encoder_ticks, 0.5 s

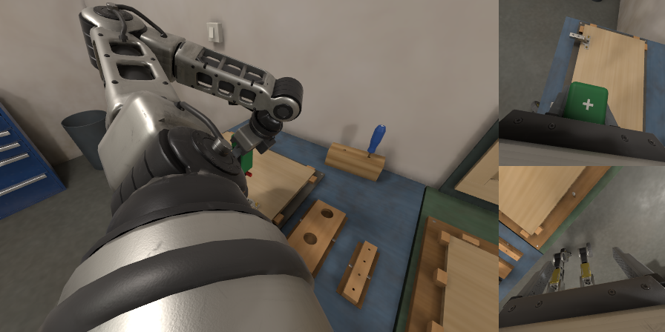R joints 100 47 -85 118 -78 98 -108, 369 -163 1049, 0 0 -100, 0 -100 0, 110. L joints 46 114 -57 135 77 -102 148, 175 503 1000, -31 48 -82, 84 53 0, 42. Torso joints 421. Base. Head 72 39. Camera 66 80 1306, 24 74 -63, 95 -31 0
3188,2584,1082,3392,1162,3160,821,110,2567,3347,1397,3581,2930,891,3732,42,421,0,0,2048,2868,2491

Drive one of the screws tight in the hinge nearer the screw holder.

3189,2581,1082,3389,1163,3161,822,110,2564,3347,1383,3580,2919,909,3735,32,421,0,0,2048,2867,2491
